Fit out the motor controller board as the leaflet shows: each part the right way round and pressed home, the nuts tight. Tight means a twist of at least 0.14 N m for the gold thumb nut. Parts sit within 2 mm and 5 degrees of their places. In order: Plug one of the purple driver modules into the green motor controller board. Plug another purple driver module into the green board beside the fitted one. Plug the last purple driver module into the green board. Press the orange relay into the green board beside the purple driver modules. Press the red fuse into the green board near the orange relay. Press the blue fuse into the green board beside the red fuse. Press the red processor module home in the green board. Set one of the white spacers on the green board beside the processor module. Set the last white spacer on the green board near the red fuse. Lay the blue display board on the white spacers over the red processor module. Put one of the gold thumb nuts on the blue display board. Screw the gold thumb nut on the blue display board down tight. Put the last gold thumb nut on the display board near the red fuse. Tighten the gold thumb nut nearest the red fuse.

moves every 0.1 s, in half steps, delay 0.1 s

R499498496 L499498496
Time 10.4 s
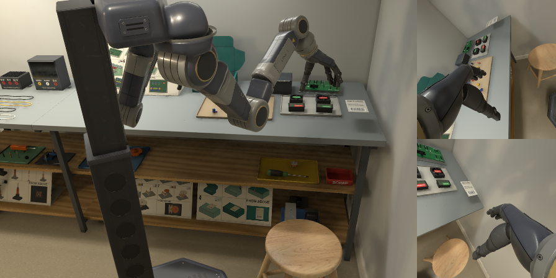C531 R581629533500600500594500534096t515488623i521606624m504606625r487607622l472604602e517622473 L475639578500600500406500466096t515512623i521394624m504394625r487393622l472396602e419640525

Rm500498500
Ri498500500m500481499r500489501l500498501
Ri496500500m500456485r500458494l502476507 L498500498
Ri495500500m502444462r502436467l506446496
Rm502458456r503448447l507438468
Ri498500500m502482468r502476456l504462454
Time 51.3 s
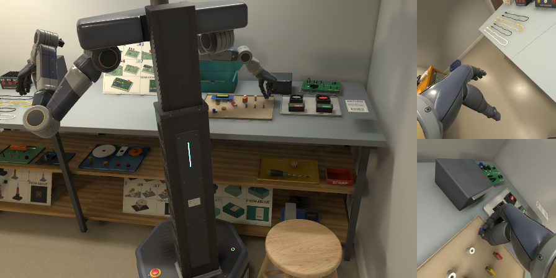C531 R557685651500600500599500514000t514537624i517557626m507544567r491540559l479540554e455625641 L324638578500600500596500472096t515512623i521394624m504394625r487393622l472396602e352639513

R504442499e501462516
R513422505500498500500
R534412517500492500500m500501498r499501499l500501499
R557420528500482502500
R578446540500462502500e595476561
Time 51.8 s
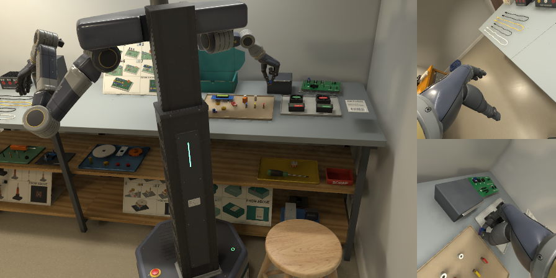C531 R562666654500600500598500518000t514537624i517557626m507545564r490541557l478541552e458616646 L323638578500600500596500472096t515512623i521394624m504394625r487393622l472396602e352639513

R593472550500448500500t503516495m500500499r500501499e621484558
R602490556502448500500e631496545
R606498557502450500500e638498532
R606500557500450502500e635498518
R604500557500450502500e638494503
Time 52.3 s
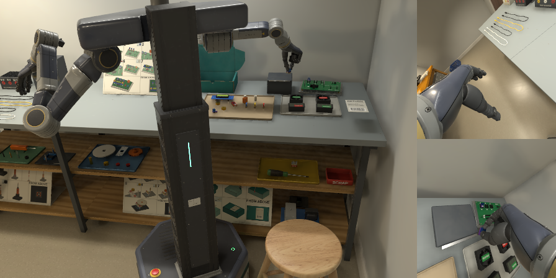C531 R588660668499600499580501560000t515537624i517557626m507545563r490542556l478542551e490612660 L324638578500600500596500472096t515512623i521394624m504394625r487393622l472396602e352639513

R604502557498450502500e641484490
R600504556498452502500e638484476
R584508549498454502500e623490465
R569514542498454502500e613492455
R559528536498464502500
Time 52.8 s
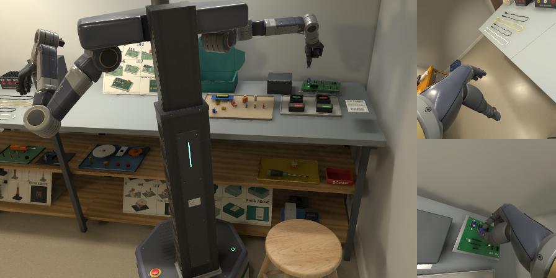C531 R614661682497600494545507589000t515537624i517557626m507545563r490542556l478542551e528609656 L324638578500600500596500472096t515512623i521394624m504394625r487393622l472396602e352639513

R552550532500482500500
R536564523502494500500t504516494r500501500l500500499
R515564513
R502550508
R497532503
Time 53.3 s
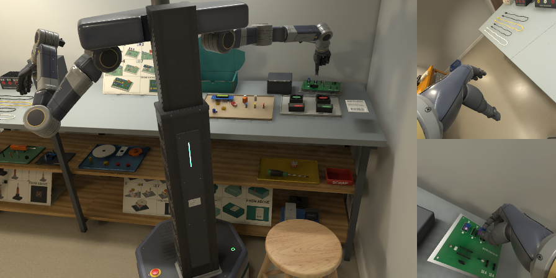C531 R625675688497600492532508594000t516537624i517557626m507545563r490543556l478542551e548613643 L324637579500600500596501472096t515512623i521394624m504394625r487393622l472396602e352639513

R496518501502500500500
hold
hold
R500498498
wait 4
R497496497
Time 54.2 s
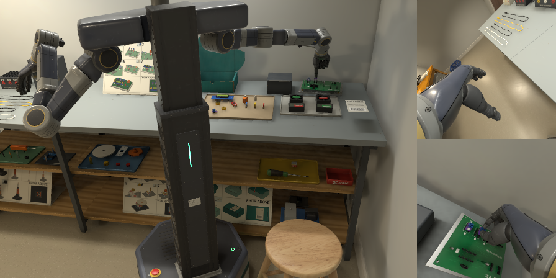C531 R624679689497600493532507594000t516537624i517557626m507545563r490543556l478542551e549615642 L324638579500600500596501472096t515512623i521394624m504394625r487393622l472396602e352639513

hold
hold
Rt501516494
hold
hold
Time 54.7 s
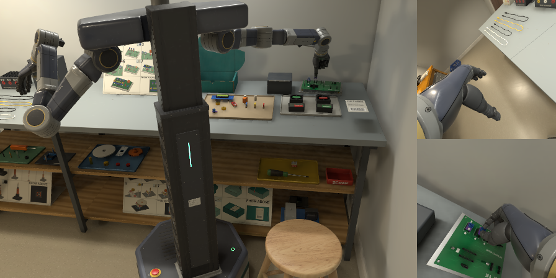C531 R624678688497600493532507594000t516537624i517557626m507545563r490543556l478542551e548615642 L324638579500600500596501472096t515512623i521394624m504394625r487393622l472396602e352639513

hold
hold
hold
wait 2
R500500498501506496500
R498502498502510491500
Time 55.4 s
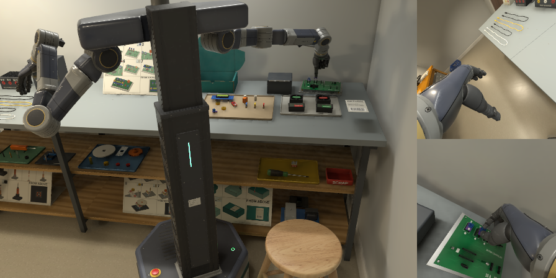C531 R624678688497600493532507594000t515537624i517557626m507545563r490543556l478542551e548615642 L324638578500600500596501472096t515512623i521394624m504394625r487393622l472396602e352639513

R497502497
R499502496
R501504496
R500506498
R500504498
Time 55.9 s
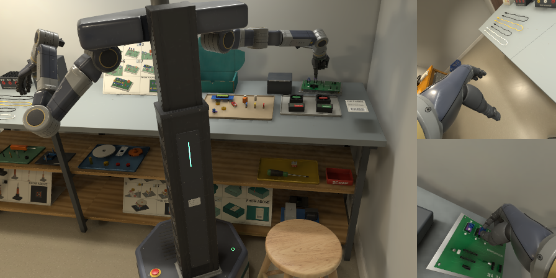C531 R624680688501600494537505593000t515537624i517557626m507545563r490543556l478542551e544617645 L324638579500600500596500472096t515512623i521394624m504394625r487393622l472396602e352639513

R500504498
R500506498
R500508498
R500510498
R500516498
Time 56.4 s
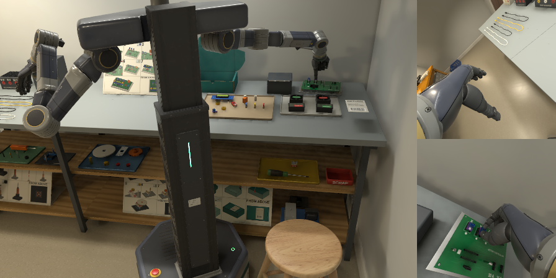C531 R624681688501600494537505593000t515537624i517557626m507545563r490543556l478542551e545617645 L324638578500600500596500472096t515512623i521394624m504394625r487393622l472396602e352639513

R500522498
R500528500
R500532500
R500534500
R500530500
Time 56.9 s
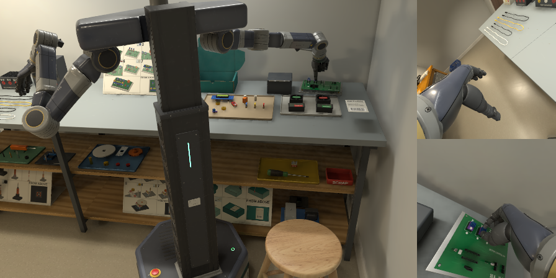C531 R624682688501600495537505593000t515536624i517557626m507545563r490543556l478542551e545618644 L323638578500600500596500472096t515512623i521394624m504394625r487393622l472396602e352639514

R500528500
R500516500e498496502
R500504500
R500502500
hold
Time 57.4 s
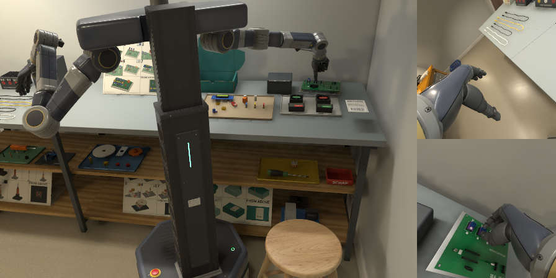C531 R624682688501600494537505593000t515536624i517556626m507545563r490543556l478542551e545617644 L324638578500600500596500472096t515512623i521394624m504394625r487393622l472396602e352639513

hold
R500498498
hold
hold
hold
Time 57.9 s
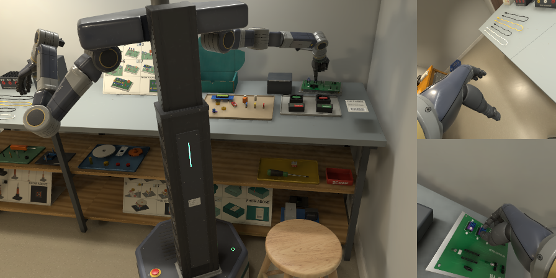C531 R624682688501600494537505593000t515536624i517556626m507545563r490543556l478542551e545617645 L324638578500600500596501472096t515512623i521394624m504394625r487393622l472396602e352639513

R500500498t501514496i502487495
Rt500506498i500494498
Rt500499500i500501500
Rt500498500i500502500
Rt500497500i500503500
Rt501496500i500504500
Rt500490500i499510500m500499504r500498503l500499503
Rt500489500r500497504
Rt500491500m500499508r500498507l501498506
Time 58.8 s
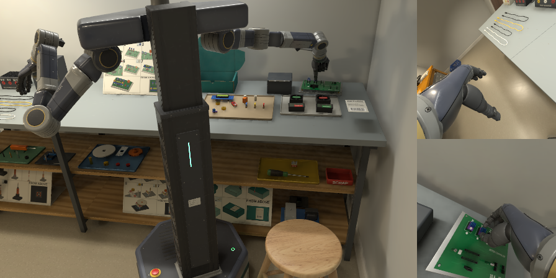C531 R624682688501600494537505593008t515530624i516562626m507545563r490543557l478541551e545617644 L324638578500600500596501472096t515512623i521394624m504394625r487393622l472396602e352639513

Rt500498500i499502500m500500505l501499503
Rt500502500m500500503r500500504
R500496498m500500502l500500502
R500494498r500500502
R498488500m500500502r500500502
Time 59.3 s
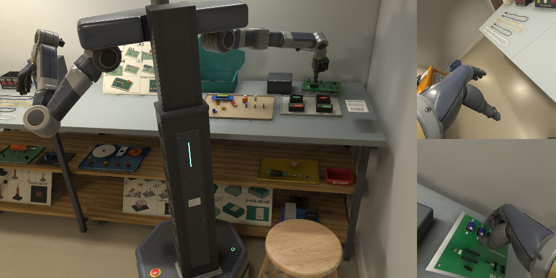C531 R624682688501600494537505593017t515525624i515569626m507544570r490540564l479540556e545617644 L324638578500600500596501472096t515512623i521394624m504394625r487393622l472396602e352639513

R498480500m499500502l500500502
R500474498m499500502
R499468496m500500502
R492448491l501500501
R484426485500502500500m500500501
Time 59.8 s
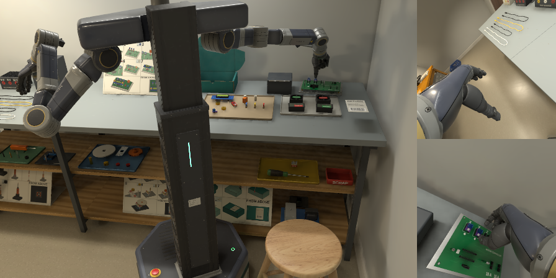C531 R624677688501600494537505593016t515525624i515569626m506543573r490540566l478539559e544615646 L324638579500600500596501472096t515512623i521394624m504394625r487393622l472396602e352639513

R467426472500512500500e449470540
R448444458500526500500
R438464452500544500500
R440480452498562498500
R437492444498570498500e383516527
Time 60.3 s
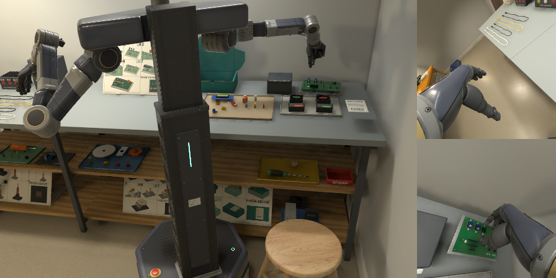C531 R614661680501600495554504584016t515525624i515569626m506543574r490540566l479539560e526610657 L324638578499600500596501472096t515512623i521394624m504394625r487393622l472396602e352639513

R427498436500570498500e381514518
R420500431498568498500e380518505
R417500430498568498500e386520494
R417500430498568498500
R419502430496568499500
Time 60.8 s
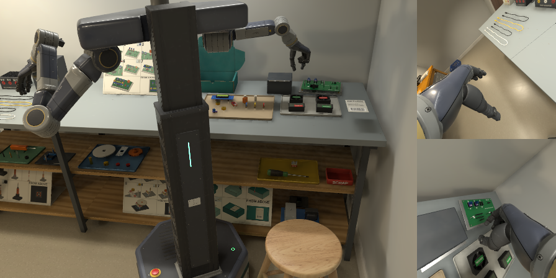C531 R593660664499600495594502534016t515525624i515569626m506543574r490540566l479539560e494615660 L324638578499600500596501472096t515512623i521394624m504394625r487393622l472396602e352639513

R419502430496568499500
R419500430496568499500e419518468
R420500431496568499500e429514466
R420500433496568501500
R419500440496570501500
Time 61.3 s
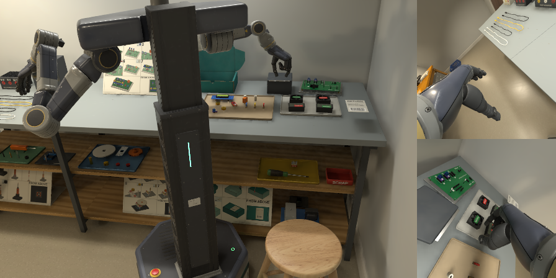C531 R570660645497600495596501471016t515525624i515569626m506543574r490540566l479539560e469620652 L324638578500600500596500472096t515512623i521394624m504394625r487393622l472396602e352639513

R421502446494572501500
R422500453494572501500e471500482
R422500462497572503500e477488491
R422500470498574502500e489484496
R424500478497576503500e490484500
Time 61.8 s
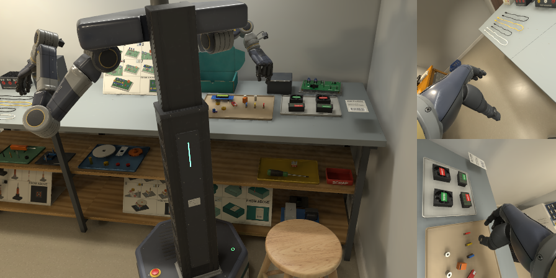C531 R547660631493600496557500418016t515525624i515569626m506543574r490540566l479539560e458622645 L324638578500600500596500472096t515512623i521394624m504394625r487393622l472396602e352639513

R423502484497574505500e492452510
R423502486499574504500e494410518
R426500487501576504500e496384519
R426500487501574504500e505376513
R423500486499574504500e511380506
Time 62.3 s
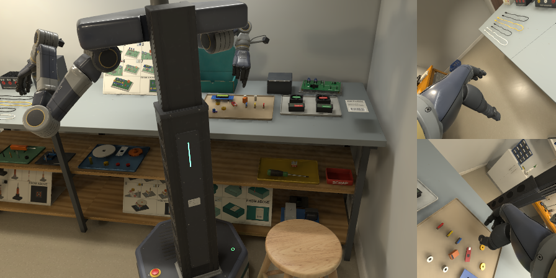C531 R525660627490599502489501401016t515525624i515569626m506543574r490540566l479539560e455604647 L324638578500600500596500472096t515512623i521394624m504394625r487393622l472396602e352639513

R423500486499574504500e516396499
R428502487501574504500e513426495
R434504488500574502500e505460493
R445508490500574502500e504484499
R453518492502570502500e507496505
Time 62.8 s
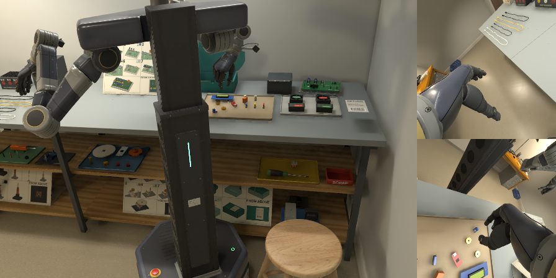C531 R504660624492599509427500432016t515525624i515569626m506543574r490540566l479539560e458581646 L324638578500600500596500472096t515512623i521394624m504394625r487393622l472396602e352639513

R458542493502548502500
R461570492
R472578494
R489570498
R500550500
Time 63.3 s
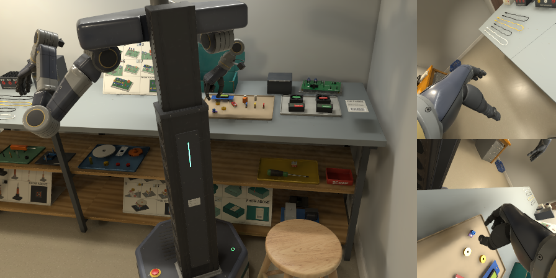C531 R493674622495599512408500461016t515525624i515569626m506543574r490540566l479539560e456587647 L324638578500600500596500472096t515512623i521394624m504394625r487393622l472396602e352639513

R503530497e501528506
R503514497e498520500
R502504498e498510498
hold
R502500500
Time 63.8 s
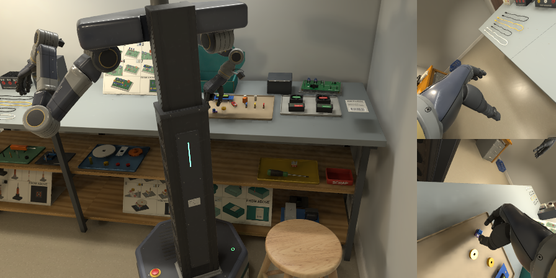C531 R492682622495599513408500461016t515525624i515569626m506543574r490540566l479539560e457595648 L324638578500600500596500472096t515512623i521394624m504394625r487393622l472396602e352639513

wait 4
R504500499
hold
R504502499
hold
hold
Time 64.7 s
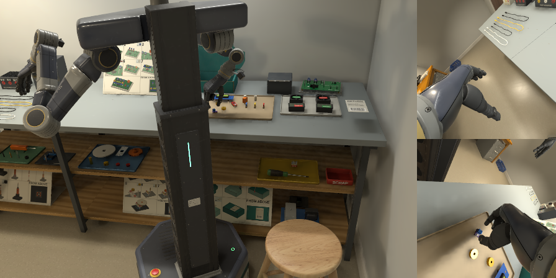C531 R493683622495599513408500461016t515525624i515569626m506543574r490540566l479539560e457595648 L324638578500600500596500472096t515512623i521394624m504394625r487393622l472396602e352639513

hold
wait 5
R502508502500504500500t500501500i500497500
R502516502500506500500t500505500i500495500
R504518499500504502500
R504516499t500501500i500497499
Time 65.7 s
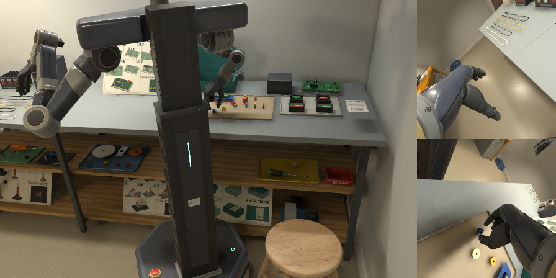C531 R493685623495599513407500463012t515528624i515565626m506543574r490540566l479539560e458596649 L324638578500600500596500472096t515512623i521394624m504394625r487393622l472396602e352639513

R502510500t500506499i501492498m500500499r500500499l500500499
R502504500t500501500i500499500m500501500r499500500l500499500
hold
Rm500500501r500500501
hold
hold
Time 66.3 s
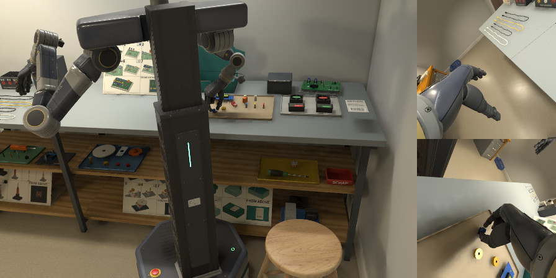C531 R493687623494599513407499464008t515530624i515563626m506544575r490540566l479538560e459598650 L324638578500600500596500472096t515512623i521394624m504394625r487393622l472396602e352639513

Rt500505500i501495500l500501500
hold
Rt500505500i501494500
Rt500504500i500494500
Rt500501500i500498500
Rt501506498i501493497m500500499r500500499l500500499
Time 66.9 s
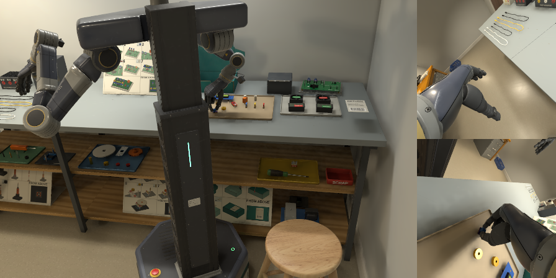C531 R493687623494599513407499464001t515535625i516558627m506544575r490540566l478539560e459598650 L324638578500600500596500472096t515512623i521394624m504394625r487393622l472396602e352639513

Rt501512496i502488495m500500497r500500497l501500497
Rt502516494i503485493
Ri502486494m500500497r500500497
Rt502516494i502485494m500500497r500500497l501500498
Rm500500497r500500497l500500498e489510494
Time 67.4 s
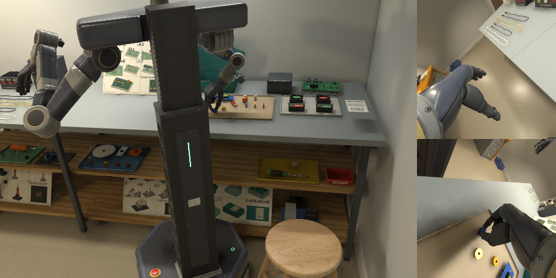C531 R493687623494599513407499464000t515536624i516556625m506544571r490540563l479539557e459598650 L324638578500600500596500472096t515512623i521394624m504394625r487393622l472396602e352639513

Rt502515495m500500497r500500497l500500498e476532483
R502500498m500500497r500500497l500500498e468548474
Re467556468
Rm500500497r500501497l500501498e471552469
R502494500
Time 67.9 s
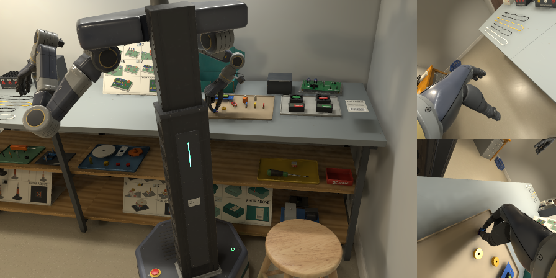C531 R493687623495599513407499464000t515536624i516556625m506544567r490540559l479540554e453608644 L324638578500600500596500472096t515512623i521394624m504394625r487393622l472396602e352639513

R502486500e490504492
R502478500498500498500m500500497r499501499l500501498
R502470498495500497500
R501448496489502496500
R502430491485496495500m500501499r500501499
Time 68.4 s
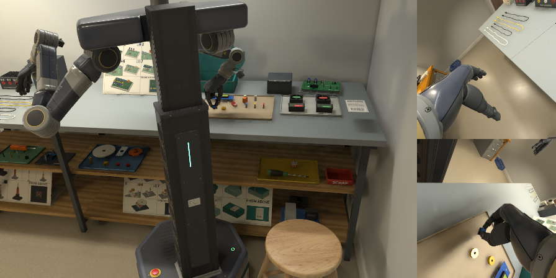C531 R493681622496599510407500464000t515536624i516556625m506544563r490542557l478541551e449609641 L324638578500600500596500472096t515512623i521394624m504394625r487393622l472396602e352639513

R501432477486478493500
R502448463490456494500
R501470449493440497500
R501488440498432498500e451506427
R502496436500428500500e448506411
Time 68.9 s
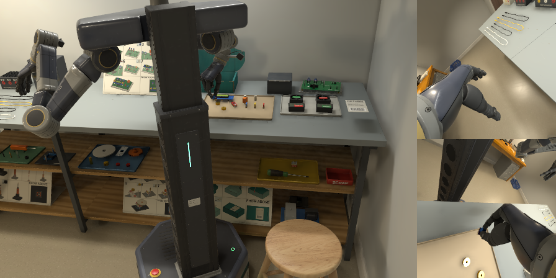C531 R493667613500600500425500433000t515536624i516556625m507545563r490542556l478541551e439604630 L324638578500600500596500472096t515512623i521394624m504394625r487393622l472396602e352639513

R502498434498428500500e451502396
R504500434498428500500
R504500436500430500500
R503500440500438500500
R501500449498446500500
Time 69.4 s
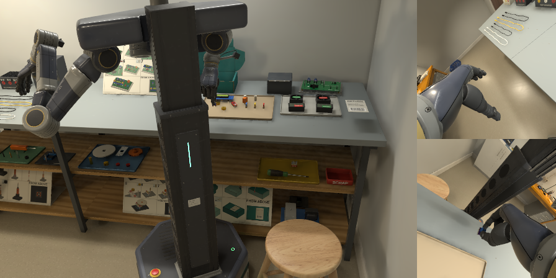C531 R493667595500600501484500401000t515536624i516556625m507545563r490542556l478541551e426604599 L324638578500600500596500472096t515512623i521394624m504394625r487393622l472396602e352639514

R502500461498458500500
R504500479500478500500
hold
hold
hold
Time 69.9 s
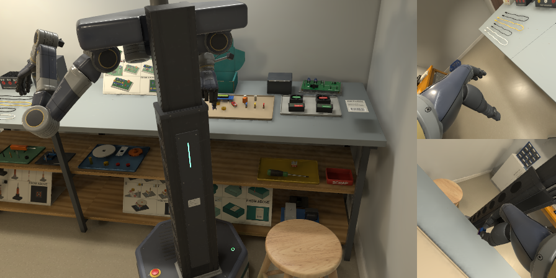C531 R493667588500600500509500400000t515536624i516556625m507545563r490542556l478541551e426601575 L324638578500600500596500472096t515512623i521394624m504394625r487393622l472396602e352639514

hold
R511500504500494500500
R524500509498488500500
R543502519498476502500
R562504530500464502500
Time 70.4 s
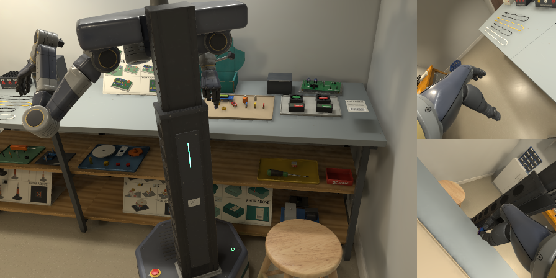C531 R496667590499600499516499401000t515536624i516556625m507545563r490542556l478541551e426603577 L324638578500600500596500472096t515512623i521394624m504394625r487393622l472396602e352639514

R580504538500454502500
R593504543500446502500
R600504544500442502500e522560583
R600504546498442502500
R600504546498442500500
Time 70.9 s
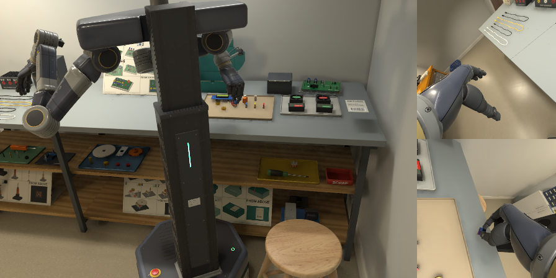C531 R519668601497600498559500419000t515536624i516556625m507545563r490542556l478541551e429619598 L324638578500600500596500472096t515512623i521394624m504394625r487393622l472396602e352639514

R600504548500442500500
R600504548500442500500
R601504550500440500500
R599502552500442500500
R598502556500444500500
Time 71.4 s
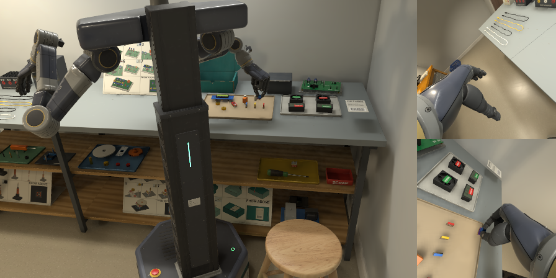C531 R546669614497600494593500463000t515536624i516556625m507545563r490542556l478541551e446636622 L324638578500600500596500472096t515512623i521394624m504394625r487393622l472396602e352639514

R598502563500444500500
R596502567500446500500
R595502569500448500500
R592502574500448502500e600504546
R591500579500450502500e595492543
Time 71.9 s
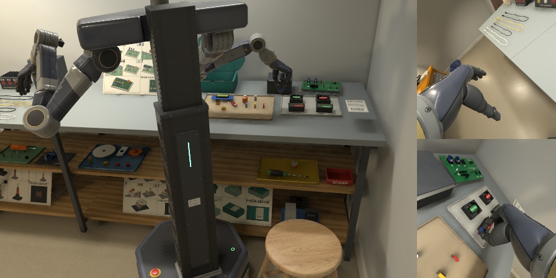C531 R573669632499600490599502512000t515536624i516556625m507545563r490542556l478541551e474646638 L324638578500600500596500472096t515512623i521394624m504394625r487393622l472396602e352639513

R589498581500452500500t501516495r500501500e594486535
R588500583500452500500e592482529
R588500583500452500500e593476525
R589498581500452500500e594470518
R589496581500452500500e595464512
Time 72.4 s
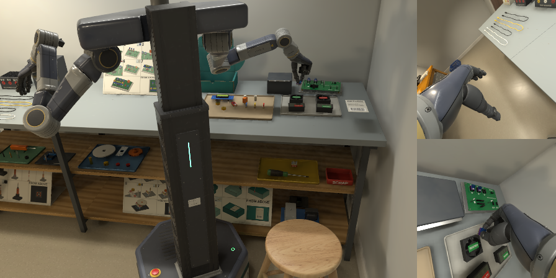C531 R597670654502599488583505555000t514536624i516556625m507545563r490543556l478541551e501642648 L324638578500600500596500472096t515512623i521394624m504394625r487393622l472396602e352639513

R587496581500452498500e597460505
R585498582502450498500e600458497
R578500577500446500500e601454486
R572502568500444498500e603452476
R564506560502456498500e592452470
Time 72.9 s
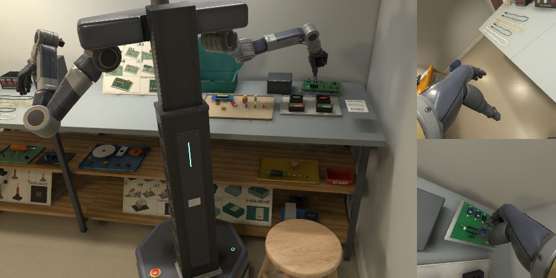C531 R620670675508599487548508587000t514536624i516556625m507545563r490543556l478541551e529630648 L324638579500600500596500472096t515512623i521394624m504394625r487393622l472396602e352639513

R554510552502474498500
R539520541
R527528529504498499500
R512526516
R503516505
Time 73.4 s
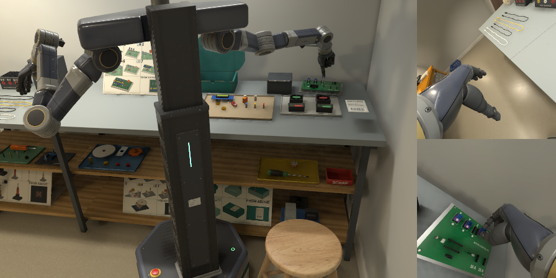C531 R632677685511599488532508594000t514536624i516556625m507545563r490543556l478541551e549621639 L324638579500600500596500472096t515512623i521394624m504394625r487393622l472396602e352639514

R498506502t504516494
R498500500
hold
hold
hold
